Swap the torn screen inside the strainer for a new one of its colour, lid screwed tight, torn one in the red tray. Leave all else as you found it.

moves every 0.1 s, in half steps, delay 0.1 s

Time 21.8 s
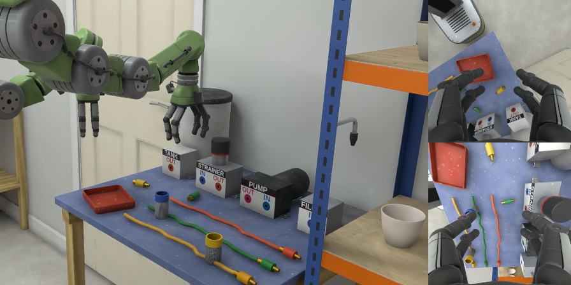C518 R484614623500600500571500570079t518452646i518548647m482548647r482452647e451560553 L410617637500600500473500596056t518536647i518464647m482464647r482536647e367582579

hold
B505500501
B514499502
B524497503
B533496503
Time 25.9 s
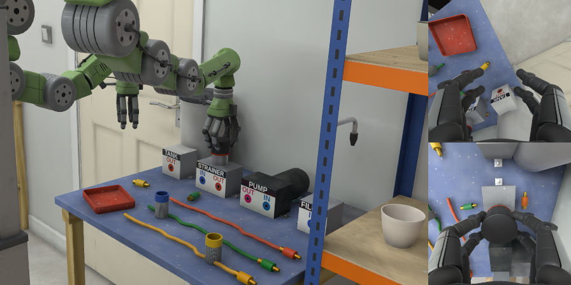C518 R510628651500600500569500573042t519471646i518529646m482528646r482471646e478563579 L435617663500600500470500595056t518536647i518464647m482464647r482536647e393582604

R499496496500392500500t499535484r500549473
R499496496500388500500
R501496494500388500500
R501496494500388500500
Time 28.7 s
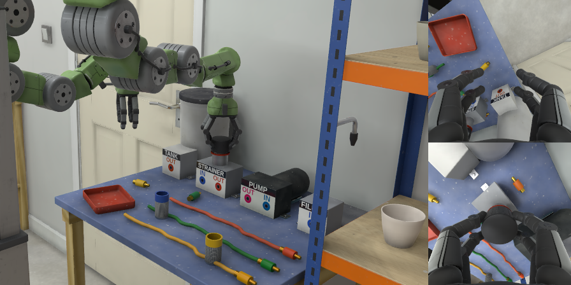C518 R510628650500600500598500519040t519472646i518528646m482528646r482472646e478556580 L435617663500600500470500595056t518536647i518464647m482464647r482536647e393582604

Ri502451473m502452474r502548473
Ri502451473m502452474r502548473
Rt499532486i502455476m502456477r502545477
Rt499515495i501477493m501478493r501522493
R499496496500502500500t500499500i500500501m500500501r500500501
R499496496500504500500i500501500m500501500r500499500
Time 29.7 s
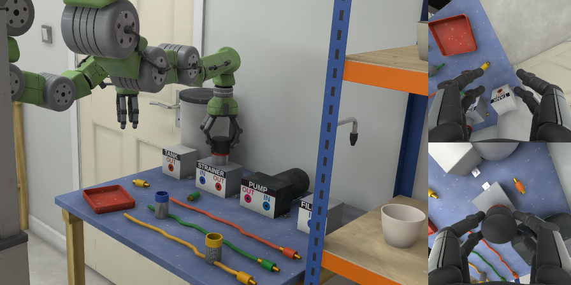C518 R510628650500600500598500519047t519468646i518531646m482531646r482468646e478556580 L435617663500600500470500595056t518536647i518464647m482464647r482536647e393582604

R499498496503564500500t499495501r500494500
R498498494500584500500t499498501i500504500m500504500r500496500
R499498496500598500500i500501500r500499500
R499498496500606500500
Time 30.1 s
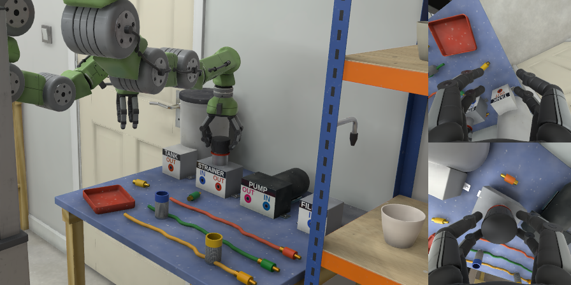C518 R510627651500600500595500468058t518463647i518537646m482537646r482463646e478558579 L435617663500600500470500595056t518536647i518464647m482464647r482536647e393582604

R499498496500608500500
R499498496500608500500
R498498494500608500500
R499498496500608500500
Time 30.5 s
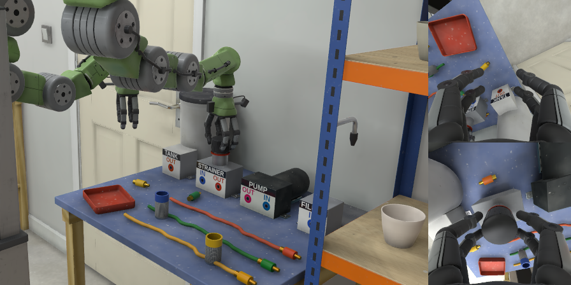C518 R510628651500600500542500409058t518463647i518537646m482537646r482463646e478560580 L435617663500600500470500595056t518536647i518464647m482464647r482536647e393582604

R499498496500608500500
R499498496500606500500
R499498496500608500500
R499496496500608500500
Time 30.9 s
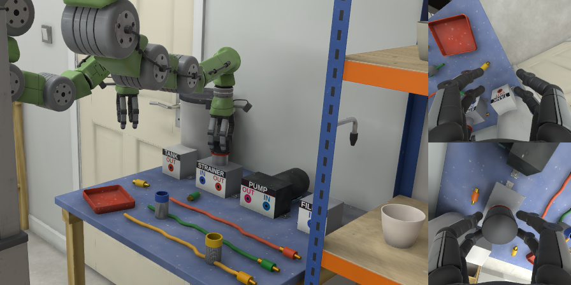C518 R510628650500600499474499404058t518463647i518537646m482537646r482463646e478562580 L435617663500600500470500595056t518536647i518464647m482464647r482536647e393582604

R498498494500606500500
R498500494500606500500
R499498496500608500500
R499496496500608500500
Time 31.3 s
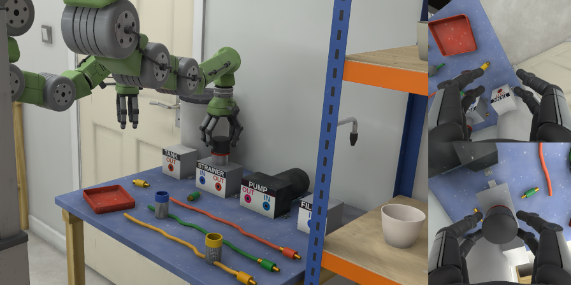C518 R510628650500600500408499461058t518463647i518537646m482537646r482463646e478563580 L435617663500600500470500595056t518536647i518464647m482464647r482536647e393582604

R499498496500608500500
R499498496500608500500
R499498496500608500500
R498498494500608500500
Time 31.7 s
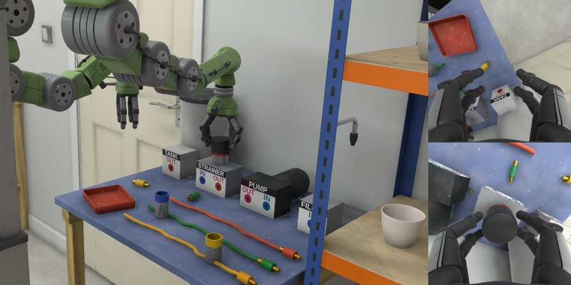C518 R510627651500600500408500539058t518463647i518537646m482537646r482463646e478563580 L435617663500600500470500595056t518536647i518464647m482464647r482536647e393582604

R499498493500606500500
R499498496502592499500
R499498496500570500500
R499498496500540500500
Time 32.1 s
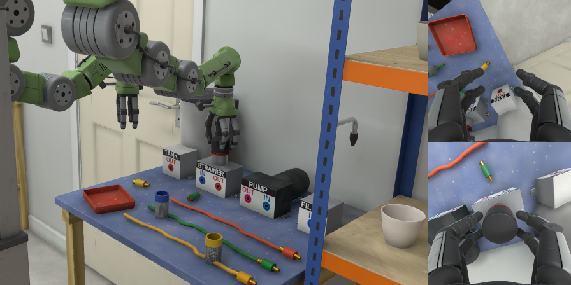C518 R510628650500600500457500590058t518463647i518537646m482537646r482463646e478564579 L435617663500600500470500595056t518536647i518464647m482464647r482536647e393582604

R501496494500516500500
R499498496
hold
R499498496
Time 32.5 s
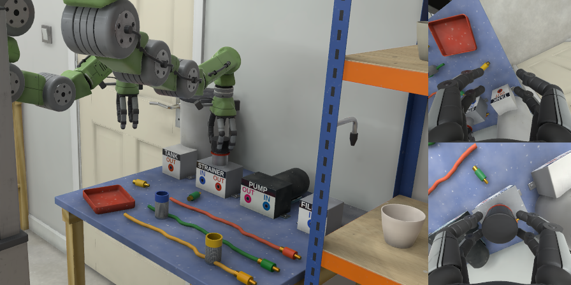C518 R510628651500600500469500595058t518463647i518537646m482537646r482463646e478564580 L435617663500600500470500595056t518536647i518464647m482464647r482536647e393582604

Rt500501500i500499500m500499500r500501500
R499498496502498499500t500505500i500495500m500495500r500505500
R499498496502496499500
R498498494500492500500t500505500i500495500m500495500r500505500
R499498496500488500500t500505500i500495500m500495500r500505500
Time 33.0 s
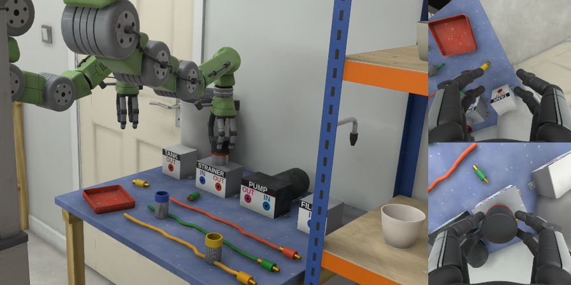C518 R510628651500600500467500594051t518467647i518534646m482534646r482466646e478565579 L435617663500600500470500595056t518536647i518464647m482464647r482536647e393582604

R499498496500476500500t500505500i500495500m500495500r500505500
R499498496500460500500t500500499i500501500m500501500r500505500
R499498496500434500500t500507498i500491498m500492498r500508498
R499498496500408500500t500515496i500479495m500480495r500519495
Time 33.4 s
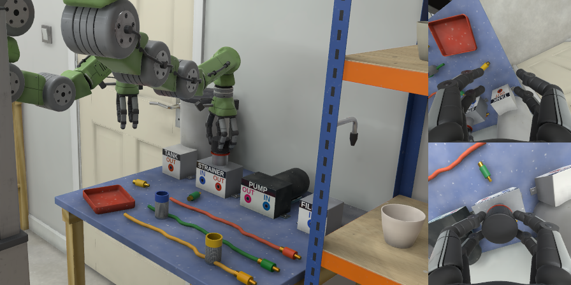C518 R510628650500600500450500587047t518469647i518532647m482531647r482469647e478564579 L435617663500600500470500595056t518536647i518464647m482464647r482536647e393582604

R499498496500392500500t500522493i500469489m500469489r500529489
R499496496500388500500i500469489r500529490
R499496496500388500500t500521493
R499496496500388500500m500471490r500528490
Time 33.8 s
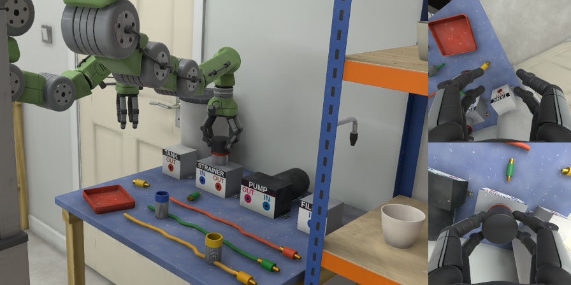C518 R510628651500600500404500530042t519471646i518530646m482529646r482472646e478563579 L435617663500600500470500595056t518536647i518464647m482464647r482536647e393582604

R499496496500388500500
R501496494500388500500
R501496494500388500500
R501496494500390500500
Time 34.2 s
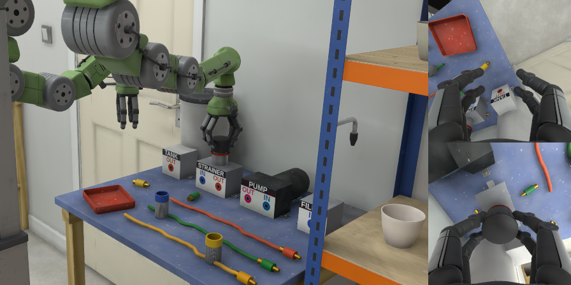C518 R510628651500600499414499449042t519472646i518530646m482529646r482472646e478562580 L435617663500600500470500595056t518536647i518464647m482464647r482536647e393582604

R501496494500390500500
R501496494500388500500
R501496494502388499500
R501496494500388500500
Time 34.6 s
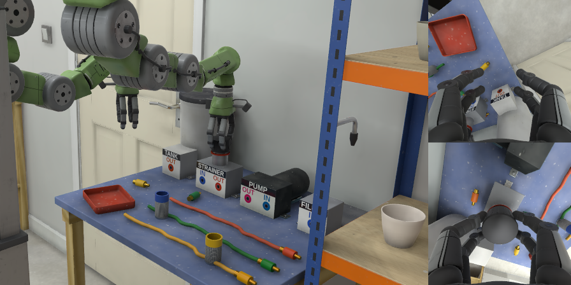C518 R509627651500600499479499402042t519472646i518530646m482529646r482472646e478560580 L435617663500600500470500595056t518536647i518464647m482464647r482536647e393582604

R501496494500388500500
R501496494500388500500e503494500 Le503498503
R502496496500388500500
R502496496500388500500
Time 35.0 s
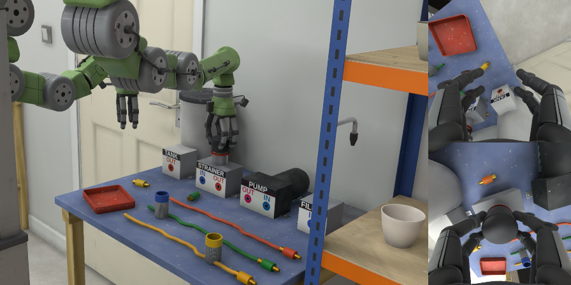C518 R509627650500600500559499419042t519472646i518530646m482529646r482472646e478560579 L435617663500600500470500595056t518536647i518464647m482464647r482536647e393582604

R502496496500388500500
R502496496500390500500
R502496496500406500500
R502496496500428500500
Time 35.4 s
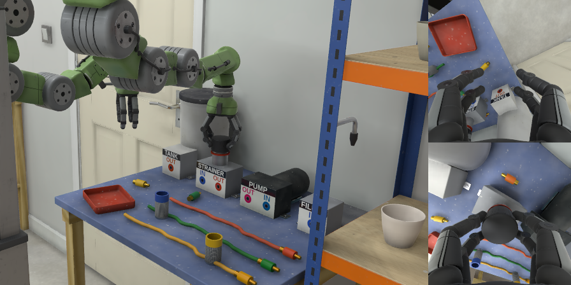C518 R510627650500600500599500489042t519472646i518529646m482529646r482472646e478557580 L435617663500600500470500595056t518536647i518464647m482464647r482536647e393582604

R500496497500456500500
hold
hold
Rt499518494i501473491m501474491r501526491
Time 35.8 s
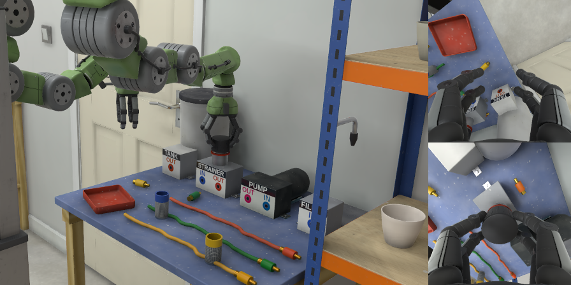C518 R510627650500600500597500524042t519472646i518529646m482529646r482472646e478555580 L435617663500600500470500595056t518536647i518464647m482464647r482536647e393582604

R500496497502504499500t499508498i500488497m500488497r500512497
R500496497502506499500t500499500i500500501m500500501r500500501
R499496496500508500500i500501500m500501500r500499500
R499498496501516502500t500499500i500502500m500501500r500499500
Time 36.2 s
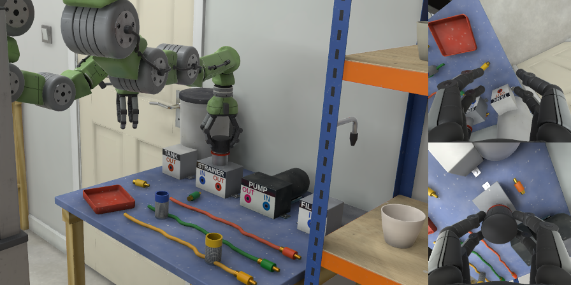C518 R510627650501600500597499523045t519470646i518530646m482529646r482470646e478556580 L435617663500600500470500595056t518536647i518464647m482464647r482536647e393582604

R499498496501528502500i500502499m500502499r500499499
R499498496500550500500t500497500i500503500m500503500r500497500
R499498496500570500500t500495500i500505500m500506500r500494500
R499498496500588500500t500495500r500494500
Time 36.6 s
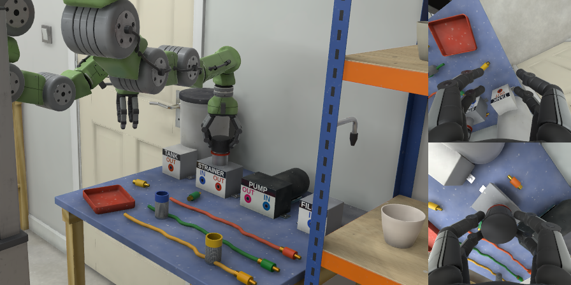C518 R510627650500600500600500501050t519467646i518533646m482532646r482468646e478557580 L435617663500600500470500595056t518536647i518464647m482464647r482536647e393582603

R499498496500600500500t499497500r500497500
R499498496500606500500
R499498496500608500500
R499498496500608500500
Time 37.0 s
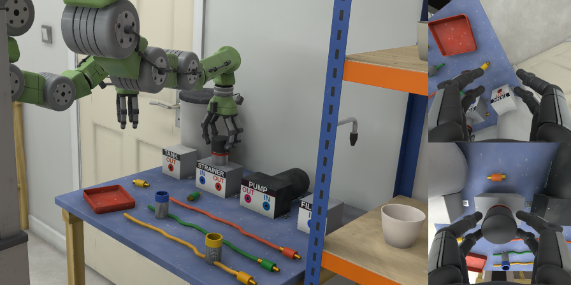C518 R510627650500600500569500427058t518463646i518537646m482537646r482463646e478559580 L435617663500600500470500595056t518536647i518464647m482464647r482536647e393582603

R498498494500606500500
R498498494500606500500
R499498496500606500500
R499498496500608500500
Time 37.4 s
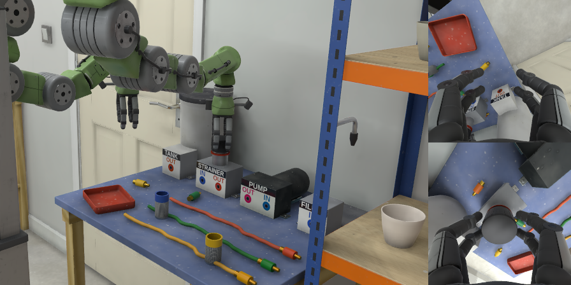C518 R510627650500600500496500400058t518463646i518537646m482537646r482463646e478561579 L435617663500600500470500595056t518536647i518464647m482464647r482536647e393582603

R499498496500608500500
R499498496500606500500
R499498496500606500500
R499498496500606500500
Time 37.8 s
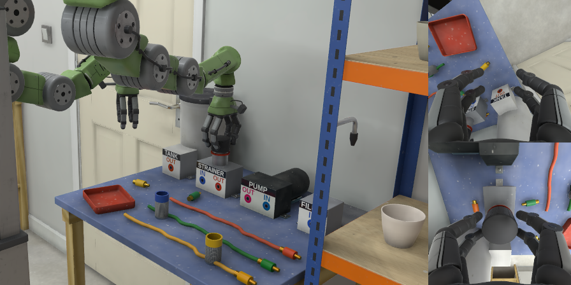C518 R510627650500600500425500433058t518463646i518537646m482537646r482463646e478563579 L435617663500600500470500595056t518536647i518464647m482464647r482536647e393582603

R499498496500606500500
R499498496500608500500
R498498494500608500500
R499496496500606500500
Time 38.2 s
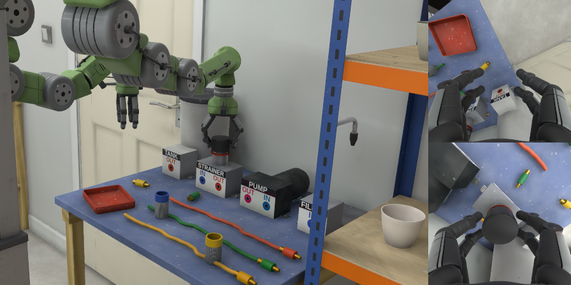C518 R510627650500600500400500497058t518463646i518537646m482537646r482463646e478563579 L435617663500600500470500595056t518536647i518464647m482464647r482536647e393582603

R499498496500606500500
R499498496500606500500
R499498496500604500500
R499498496500586500500
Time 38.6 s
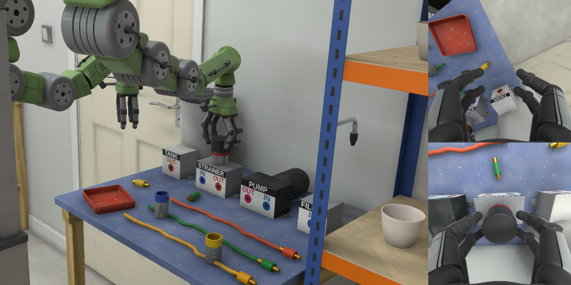C518 R510627650500600500435500576058t518463646i518537646m482537646r482463646e478564579 L435617663500600500470500595056t518536647i518464647m482464647r482536647e393582603

R499498496500562500500
R499498496500532500500
hold
hold
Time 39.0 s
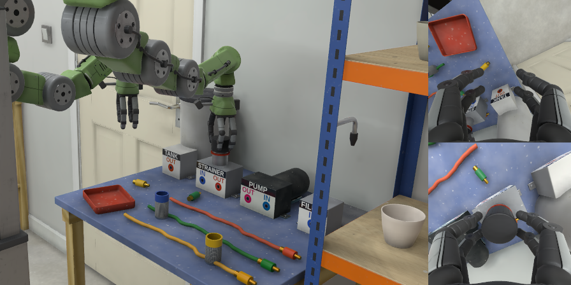C518 R510627651500600500469500595058t518463646i518537646m482537646r482463646e478564580 L435617663500600500470500595056t518536647i518464647m482464647r482536647e393582603

hold
Rt500505500i500495500m500495500r500505500
R498498494502496499500
R498498494502492499500t500505500i500495500m500495500r500505500
R499498496500486500500t500505500i500495500m500495500r500505500
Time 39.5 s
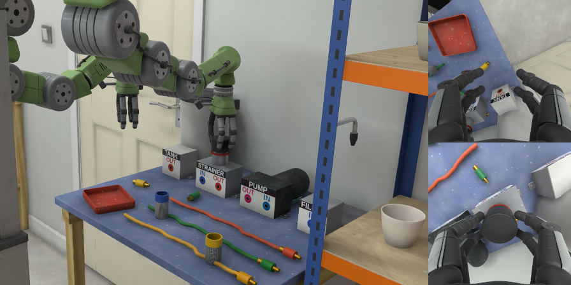C518 R510627651500600500467500594051t518466646i518534646m482534646r482466646e478564579 L435617663500600500470500595056t518536647i518464647m482464647r482536647e393582603

R499498496500470500500t500505500i500495500m500495500r500505500
R501498494500452500500t500499500i500501500m500501500r500505500
R499498496500426500500t500507498i500489498m500490498r500510498
R499498496500402500500t500515496i500477494m500478494r500520494
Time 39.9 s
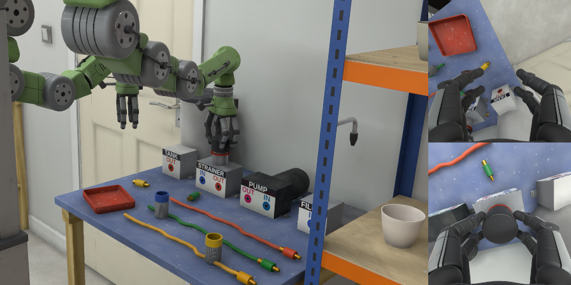C518 R510627650500600500442500581048t518469647i518532647m482532647r482470647e478564579 L435617663500600500470500595056t518536647i518464647m482464647r482536647e393582603

R499498496500390500500t500522493i500468489m500469489r500529489
R499496496500388500500i500470489
R501496494500388500500m500471490r500528490
R501496494500388500500
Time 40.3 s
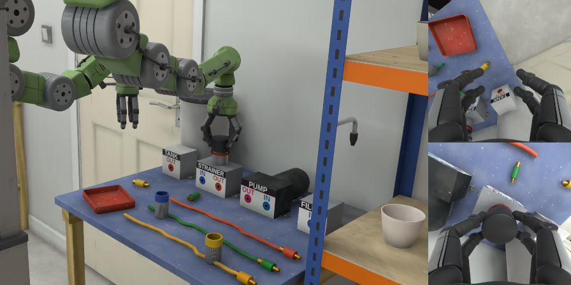C518 R510627651500600500401500514042t519471646i518529646m482529646r482471646e478564579 L435617663500600500470500595056t518536647i518464647m482464647r482536647e393582603

R501496494500388500500
R501496494500388500500
R501496494500388500500
R501496494502390499500
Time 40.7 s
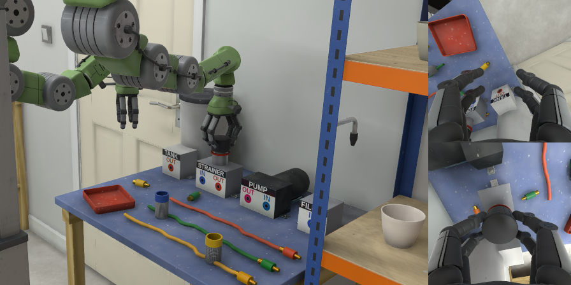C518 R510627651500600499423499436042t519471646i518529646m482529646r482471646e478562580 L435617663500600500470500595056t518536647i518464647m482464647r482536647e393582603

R501496494502388499500
R501496494500388500500
R501496494500388500500
R501496494500390500500
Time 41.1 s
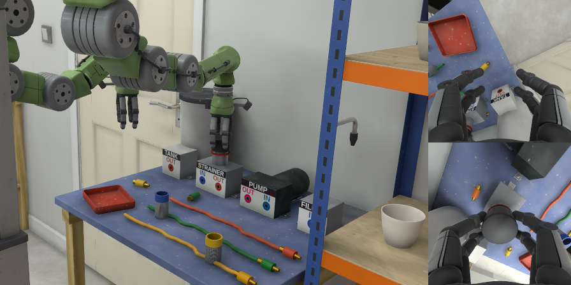C518 R509627651500600500496500400042t519471646i518529646m482529646r482471646e478561580 L435617663500600500470500595056t518536647i518464647m482464647r482536647e393582603

R501496494500388500500
R502496496500388500500
R502496496500388500500
R502496496500388500500
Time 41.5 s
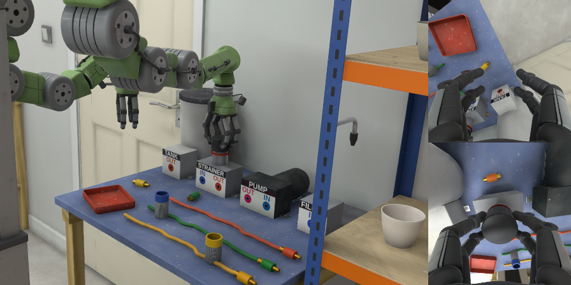C518 R509627650500600499571500430042t519471646i518529646m482529646r482471646e478558580 L435617663500600500470500595056t518536647i518464647m482464647r482536647e393582603

R502496496500388500500
R502496496500392500500
R500496497500412500500
R499496496503436500500
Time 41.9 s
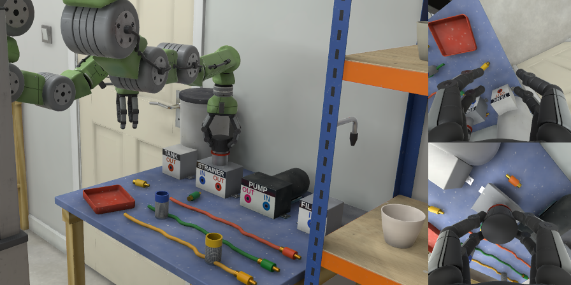C518 R510627650500600499600500502042t519471646i518529646m482529646r482471646e478555580 L435617663500600500470500595056t518536647i518464647m482464647r482536647e393582604

R499496496503466500500
R500496497500488500500
hold
hold
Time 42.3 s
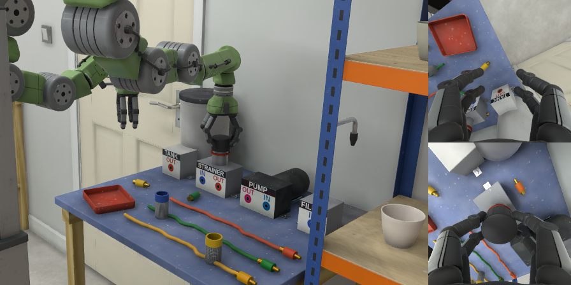C518 R510627650500600500597500524042t519471646i518529646m482529646r482471646e478554580 L435617663500600500470500595056t518536647i518464647m482464647r482536647e393582604

R499496496500502500500t499515496i501478494m501478494r501522494
R499496496500504500500t500505499i500492499m500492499r500508499
R499496496502506499500t500499500i500501500m500501500r500499500
R499498496502508499500t500499500
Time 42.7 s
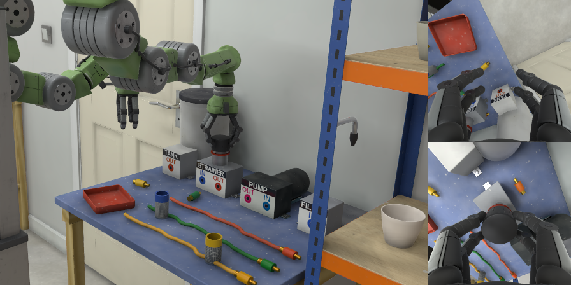C518 R510626650500600500597500523044t519470646i518530647m482529646r482470647e478554580 L435617663500600500470500595056t518536647i518464647m482464647r482536647e393582603

R499498496500516500500t500499500i500502500m500501500r500499500
R499498496500528500500t500499500i500502500m500502500r500498500
R499498496500548500500t500495500i500505500m500506500r500495500
R499498496500570500500t500494500i500505500m500506500r500494500
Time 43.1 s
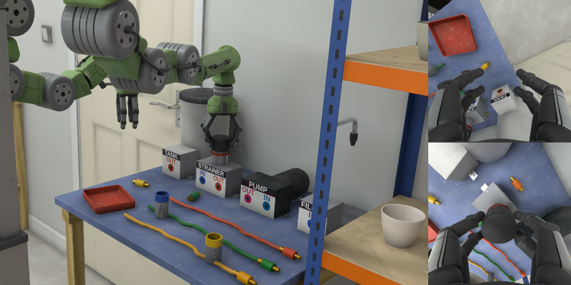C518 R510626650500600500600500506049t519467646i518532647m482532646r482468646e478555580 L435617663500600500470500595056t518536647i518464647m482464647r482536647e393582603

R499498496500588500500t500496500m500504500
R499498496500600500500r500498500
R499498496500606500500
R499498496502608499500
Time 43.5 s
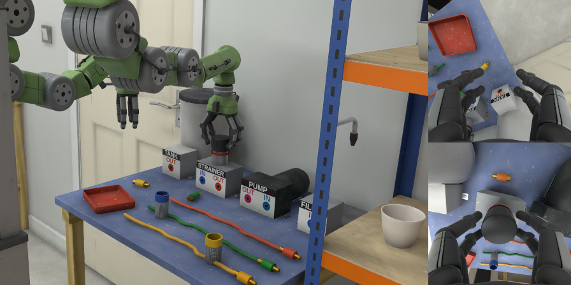C518 R510626651500600500582500443058t519463646i518537647m482536646r482463646e478557580 L435617663500600500470500595056t518536647i518464647m482464647r482536647e393582603

R499498496502608499500
R498500494500606500500
R499498496500606500500t499500500
R499498496500606500500
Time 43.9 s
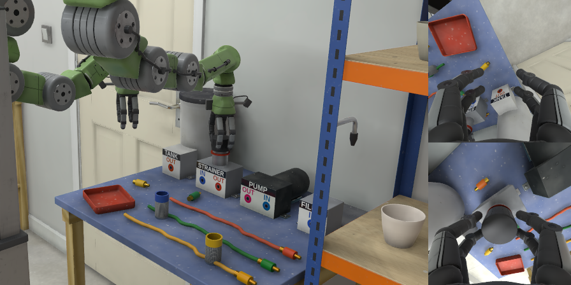C518 R510627650500600499516499401058t519463646i518537647m482536646r482463646e478560580 L435617663500600500470500595056t518536647i518464647m482464647r482536647e393582603

R499496496500606500500
R499498496500606500500
R499498496500608500500
R499498496502608499500
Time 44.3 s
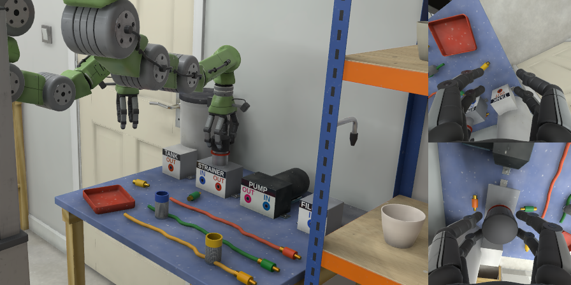C518 R510626650500600499449499414058t518463646i518537647m482536646r482463646e478561580 L435617663500600500470500595056t518536647i518464647m482464647r482536647e393582603

R498498494502606499500
R498498494500606500500
R499498496500608500500
R500498497500608500500
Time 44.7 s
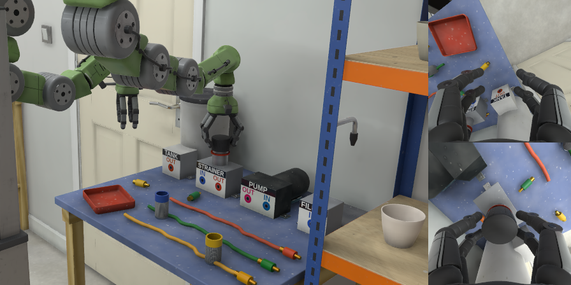C518 R510626650500600500401500487058t518463646i518537647m482536646r482463646e478563579 L435617663500600500470500595056t518536647i518464647m482464647r482536647e393582603

R499498496501606502500
R499496496501606502500
R499498493500606500500
R499498496500604500500
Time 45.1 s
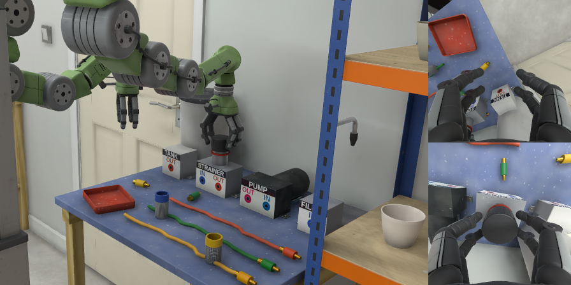C518 R510627650499600500422500562058t518463646i518537647m482536646r482463646e478564579 L435617663500600500470500595056t518536647i518464647m482464647r482536647e393582603

R499498496500586500500
R499498496500562500500
R499498496500532500500
R499498496500510500500
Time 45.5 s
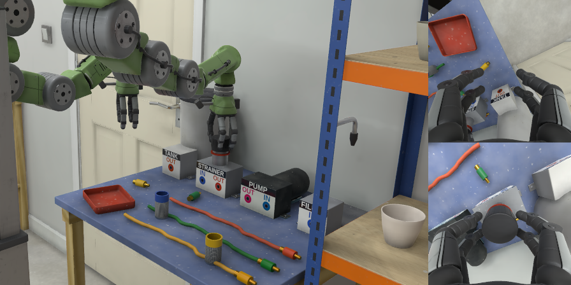C518 R510627650500600500467500594058t518463646i518537647m482536646r482463646e478564579 L435617663500600500470500595056t518536647i518464647m482464647r482536647e393582603

hold
hold
R498498494500498500500t500505500i500495500m500495500r500505500
R498498494500496500500
R499498496500490500500t500505500i500495500m500495500r500505500
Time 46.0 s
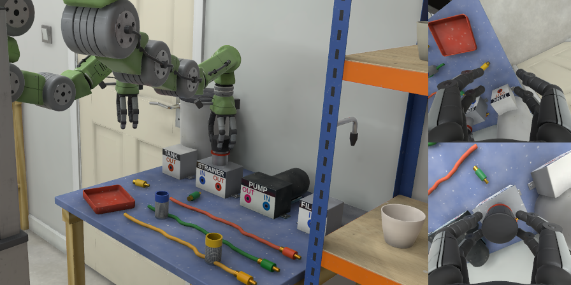C518 R510626650500600500468500595056t518464646i518536647m482536646r482464646e478564580 L435617663500600500470500595056t518536647i518464647m482464647r482536647e393582603

R499498496502484499500t500505500i500495500m500495500r500505500
R499498496500470500500t500505500i500495500m500495500r500505500
R499498496500452500500t500499500i500500499m500501500r500505500
R499498496501426502500t500504499i500494499m500494499r500506499
